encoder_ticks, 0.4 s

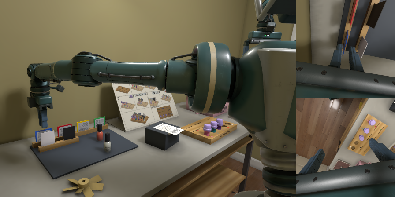R joints 132 23 -101 89 -52 97 -115, 411 -69 379, 0 0 -100, 0 100 0, 110. L joints 95 88 -108 35 -79 83 -95, 245 789 99, 1 0 -100, -66 -75 0, 18. Torso joints 370. Base. Camera -482 317 414, 97 8 -24, 9 -99 5
3552,2306,895,3062,1461,3148,737,110,3124,3044,820,2441,1155,2988,963,18,370,0,0,2048

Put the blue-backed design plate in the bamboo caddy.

3552,2306,895,3062,1461,3148,737,110,3016,3008,781,2392,1288,2920,927,18,370,0,0,2048
